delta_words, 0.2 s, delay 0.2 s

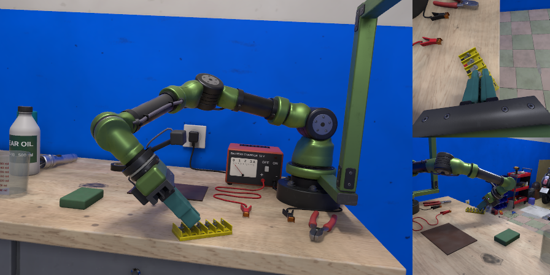R -14 222 606, 70 71 6, 9 0 -100, 7. Camera 1157, 1 11 99, 100 -7 0

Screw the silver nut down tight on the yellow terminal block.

R right 0 cw 1 open 15
